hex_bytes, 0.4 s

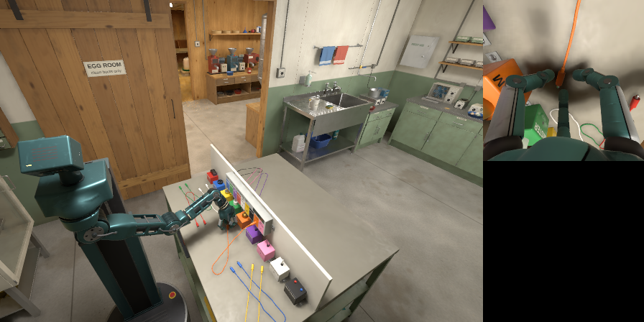R -56 1056 879, 0 100 0, -98 0 22, 36, tips 0 -26 153, 22 13 153, -23 13 153. Base. Camera 1943, 2 56 83, 100 -3 0

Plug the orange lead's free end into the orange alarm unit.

78B83B539800800800C1F800800800800800800800800800800800800
